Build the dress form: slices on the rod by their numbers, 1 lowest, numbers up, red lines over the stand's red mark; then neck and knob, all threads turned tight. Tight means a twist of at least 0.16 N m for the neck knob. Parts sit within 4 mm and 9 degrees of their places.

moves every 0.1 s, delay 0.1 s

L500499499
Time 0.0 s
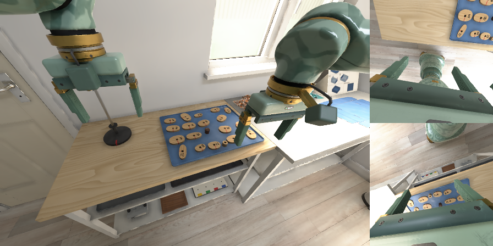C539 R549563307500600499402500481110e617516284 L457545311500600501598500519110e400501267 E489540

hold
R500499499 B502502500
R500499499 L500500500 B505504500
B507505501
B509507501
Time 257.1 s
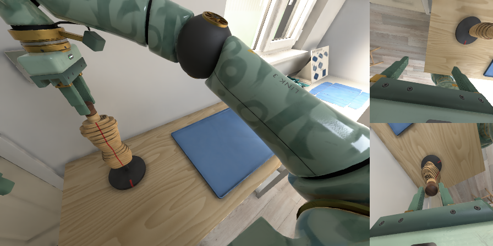C541 R438547315500600500537500407037e508512311 L408559266500600501588500547110e375516203 E472542

R501499499500452500488
R500499500500467500500
R500500499500488500500
R501499499500516500500
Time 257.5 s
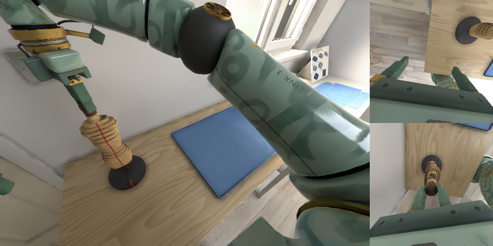C541 R438547315500600500585500448029e509510310 L408559266500600501588500547110e375516203 E472542

R501499499500539500500e499506502
R501499499500550500500
R501500499500552500500
R501500499500552501500
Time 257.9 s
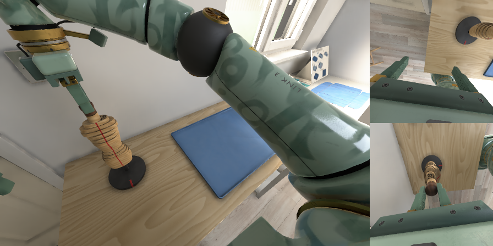C541 R439547315500600501556500417029e508512310 L408559266500600501588500547110e375516203 E472542

R501500499500552500500
R501500499500551500500
R501500499500548500510
R501500500500532500509
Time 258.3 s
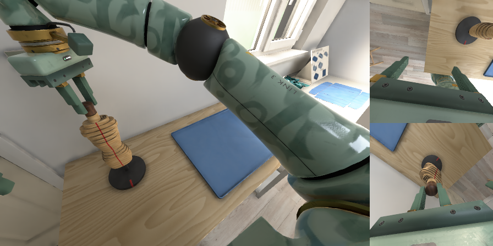C541 R439547315500600501484501401029e507514311 L408559266500600501588500547110e375516203 E472542

R501499500500515500500
R500499499500505500500
hold
hold
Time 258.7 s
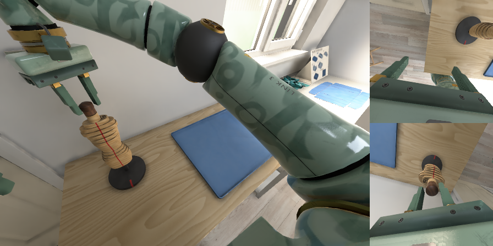C541 R439547315501600501454501411038e507514311 L408559266500600501588500547110e375516203 E472542

hold
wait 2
R501499500500476500500
R501499500500453500500
R500499500500443501500e502497501
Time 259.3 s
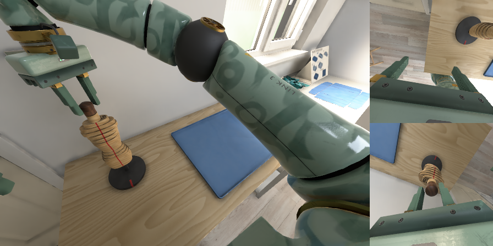C541 R439547315501600501475501403038e507514311 L408559266500600501588500547110e375516203 E472542

R500500500500443500500
R500500500500442500500
R500499499500443500500
R501498499500443500500
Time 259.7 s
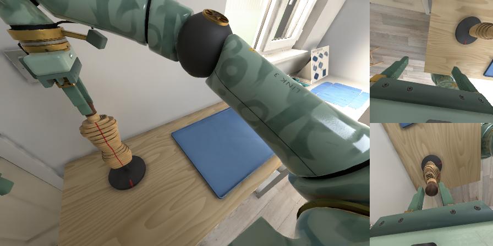C541 R439547315500600500555500417038e508512311 L408558266500600501588500547110e375516203 E472542

R501499499500442500500
R500499500500442500500
R500499500500443500500
R500499499500443501500
